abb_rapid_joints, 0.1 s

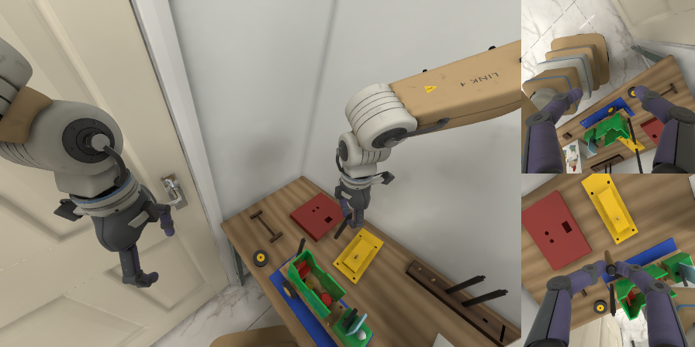R joints 126 24 -125 118 -73 18 -6, 351 -283 1010, 1 -23 -97, -100 0 -1, 6, tips 0 -8 145, 0 14 146. L joints 132 22 -97 129 -71 34 16, 270 151 1096, 0 -1 -100, 100 -8 0, 65, tips 0 42 146, 0 -40 147. Torso joints 534. Base. Head -7 41. Camera 103 -12 1412, 75 -9 -66, -12 -99 0
T_ROB_R: MoveAbsJ [125.9,24.4,-125.0,117.9,-72.6,18.1,-5.5], vmax, fine, tool0;
T_ROB_R: g_MoveTo 5.6;
T_ROB_R: Set_thumb [0.0,-8.3,144.7];
T_ROB_R: Set_index [0.0,13.9,145.6];
T_ROB_L: MoveAbsJ [131.6,22.2,-97.2,129.5,-70.7,33.7,16.1], vmax, fine, tool0;
T_ROB_L: g_MoveTo 65.4;
T_ROB_L: Set_thumb [0.0,41.6,146.2];
T_ROB_L: Set_index [0.0,-40.4,146.8];
Set_torso [534.2];
Set_base [0.0,0.0,0.0];
Set_head [-7.2,41.0];

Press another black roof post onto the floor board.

T_ROB_R: MoveAbsJ [133.5,19.2,-122.2,117.8,-72.0,28.0,-1.7], vmax, fine, tool0;
T_ROB_R: g_MoveTo 0.0;
T_ROB_R: Set_thumb [0.0,20.2,126.1];
T_ROB_R: Set_index [0.0,-31.0,112.7];
T_ROB_L: MoveAbsJ [131.5,22.2,-97.2,129.6,-70.7,33.5,16.2], vmax, fine, tool0;
T_ROB_L: g_MoveTo 65.8;
T_ROB_L: Set_thumb [0.0,41.7,146.2];
T_ROB_L: Set_index [0.0,-40.7,146.8];
Set_base [0.1,0.0,0.0];
Set_head [-7.3,41.0];
